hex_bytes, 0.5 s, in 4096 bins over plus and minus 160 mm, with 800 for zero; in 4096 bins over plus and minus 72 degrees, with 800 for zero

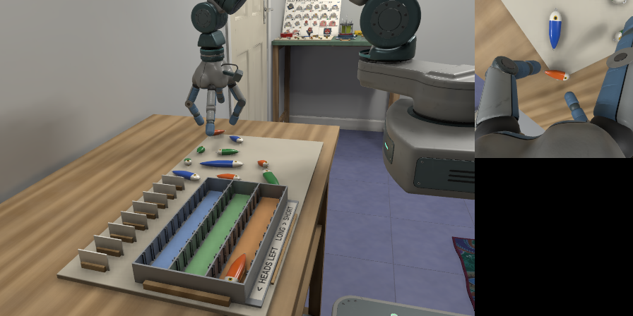R -67 319 1012, 0 100 5, -100 0 7, 66, tips 0 -43 158, 124 0 138, 0 43 158, -124 0 138. Base. Camera 370, -1 39 92, 100 4 0

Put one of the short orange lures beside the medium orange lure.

7CB7DD83B7C27D050395C800800800800800800800800800800800800800800800
